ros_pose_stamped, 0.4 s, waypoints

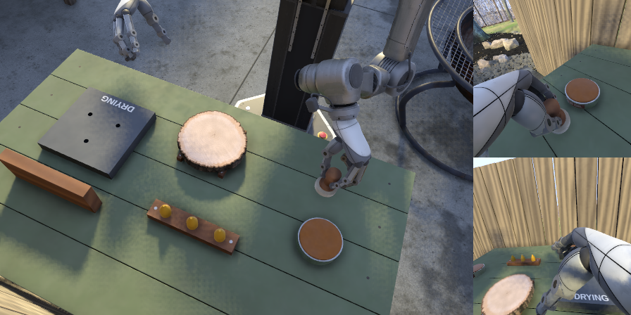R 445 -287 209, 32 69 -65, 94 -17 29, 104, tips 9 -10 133, 25 112 135, 7 113 135, -11 113 131. L 543 232 93, 33 -14 -93, -38 -92 0, 16, tips 16 -33 134, 26 -65 135, 6 -67 135, -11 -47 60. Base. Camera 999 162 791, -50 -18 -85, -41 91 4
right_pose: {position: {x: 0.4450, y: -0.2875, z: 0.2087}, orientation: {x: -0.659, y: -0.626, z: -0.389, w: 0.151}}
right_gripper: {position: 0.1037}
right_thumb: {thumb_x: 0.0088, thumb_y: -0.0100, thumb_z: 0.1331}
right_index: {index_x: 0.0249, index_y: 0.1122, index_z: 0.1349}
right_middle: {middle_x: 0.0065, middle_y: 0.1127, middle_z: 0.1353}
right_ring: {ring_x: -0.0114, ring_y: 0.1131, ring_z: 0.1313}
left_pose: {position: {x: 0.5428, y: 0.2320, z: 0.0933}, orientation: {x: 0.965, y: -0.192, z: 0.177, w: 0.035}}
left_gripper: {position: 0.0163}
left_thumb: {thumb_x: 0.0158, thumb_y: -0.0335, thumb_z: 0.1336}
left_index: {index_x: 0.0260, index_y: -0.0651, index_z: 0.1350}
left_middle: {middle_x: 0.0060, middle_y: -0.0667, middle_z: 0.1352}
left_ring: {ring_x: -0.0109, ring_y: -0.0471, ring_z: 0.0602}
base: {forward: 0.0000, left: 0.0000, turn_left: 0.000}

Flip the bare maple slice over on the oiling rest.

right_pose: {position: {x: 0.4457, y: -0.2875, z: 0.2083}, orientation: {x: -0.659, y: -0.626, z: -0.389, w: 0.151}}
left_pose: {position: {x: 0.6308, y: 0.2500, z: 0.1009}, orientation: {x: 0.967, y: -0.192, z: 0.162, w: 0.033}}
left_gripper: {position: 0.0017}
left_thumb: {thumb_x: 0.0158, thumb_y: -0.0474, thumb_z: 0.1296}
left_index: {index_x: 0.0247, index_y: -0.0588, index_z: 0.1330}
left_middle: {middle_x: 0.0070, middle_y: -0.0597, middle_z: 0.1321}
left_ring: {ring_x: -0.0109, ring_y: -0.0472, ring_z: 0.0602}
base: {forward: -0.0002, left: 0.0000, turn_left: 0.000}
